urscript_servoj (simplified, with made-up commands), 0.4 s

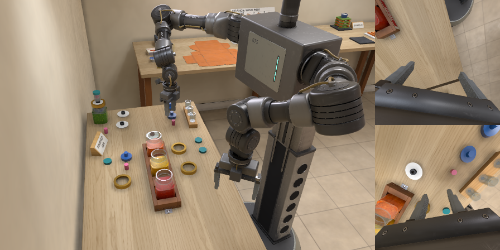R joints 92 55 -123 127 -63 -17 33, 367 -355 991, 0 0 -100, -83 -56 0, 46. L joints 112 44 -127 125 -63 1 -151, 430 311 1092, 0 0 -100, -68 73 0, 110. Torso joints 904. Base. Camera 889 882 1832, -37 -74 -57, -90 44 1
right: servoj([1.6092, 0.9642, -2.1479, 2.2176, -1.1045, -0.3024, 0.5843])
right: rq_move(147)
left: servoj([1.9578, 0.7628, -2.2251, 2.1792, -1.1052, 0.0195, -2.6325])
left: rq_move(0)
set_torso([0.904])
set_base([0.000, 0.000, 0.0000])

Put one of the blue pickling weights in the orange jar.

right: servoj([1.5008, 1.2776, -2.1211, 2.1442, -1.0377, -0.3357, 0.0006])
left: servoj([1.9559, 0.7621, -2.2255, 2.1791, -1.1046, 0.0170, -2.6323])
set_torso([0.906])
set_base([0.000, 0.000, -0.0003])
